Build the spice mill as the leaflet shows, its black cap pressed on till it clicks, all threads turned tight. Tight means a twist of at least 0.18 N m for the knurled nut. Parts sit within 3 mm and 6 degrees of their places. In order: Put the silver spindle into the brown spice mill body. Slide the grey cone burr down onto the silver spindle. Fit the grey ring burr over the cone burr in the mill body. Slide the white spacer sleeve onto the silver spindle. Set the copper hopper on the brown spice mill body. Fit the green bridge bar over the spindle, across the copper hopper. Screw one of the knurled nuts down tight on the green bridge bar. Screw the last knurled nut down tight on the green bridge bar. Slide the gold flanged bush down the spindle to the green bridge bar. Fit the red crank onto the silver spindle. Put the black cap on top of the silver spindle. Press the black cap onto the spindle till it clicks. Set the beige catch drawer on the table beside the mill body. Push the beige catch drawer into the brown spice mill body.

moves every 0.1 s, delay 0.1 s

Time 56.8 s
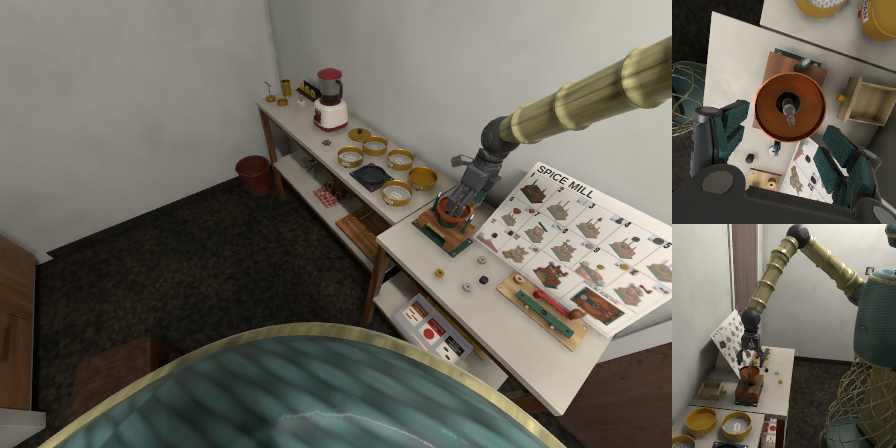C550 R601638389500600501581500558079e611497304

R530506454499500500470
R532508451
R532508449e526491469
R532508449e526493469
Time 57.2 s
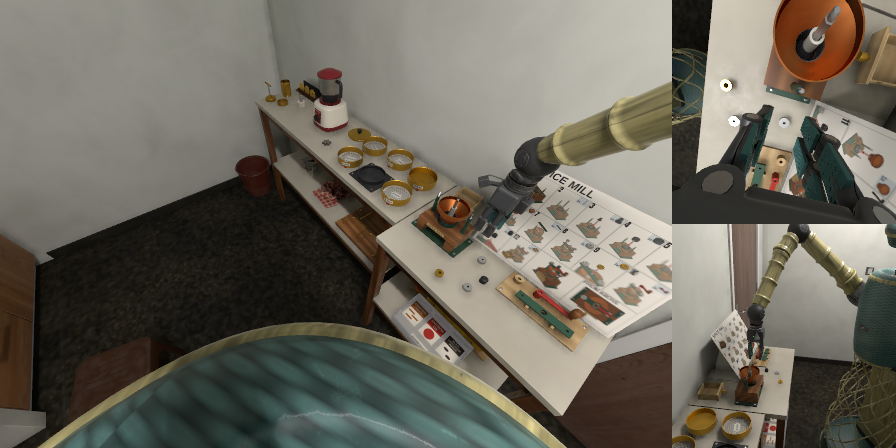C550 R614641369500600501581500558039e619491292

R533508449e523493469
R532508450e520494470
R532508450e520495469
R532508450e520496469
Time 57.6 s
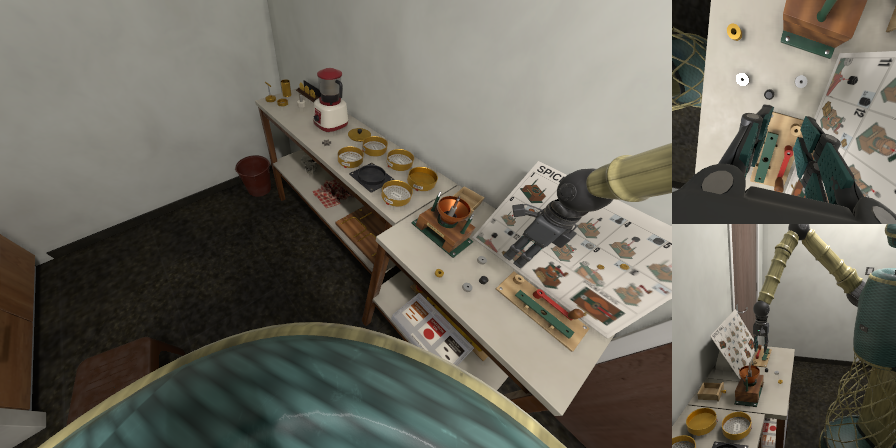C550 R629644346500600501581500558039e630488278

R531508452e518497470
R529508455e517499472
R523512464499500500500e514502481
R516519475e510508497
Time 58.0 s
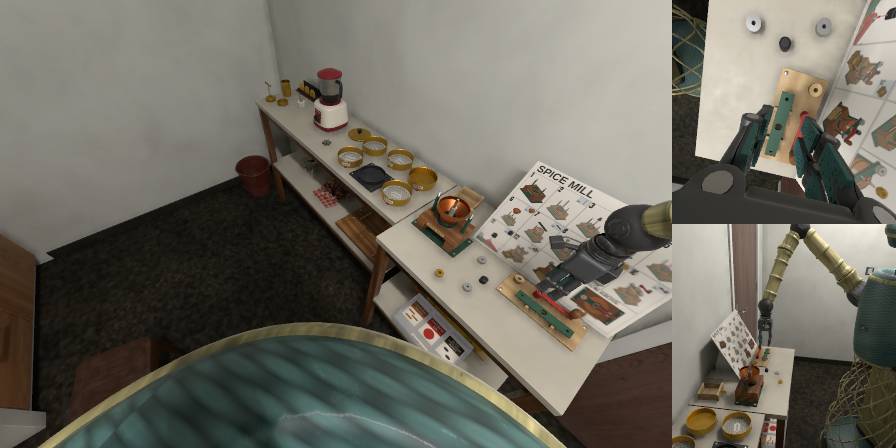C549 R642648326500600501582500558039e639487264

R509528485
R504533495
R501531499
R499521500
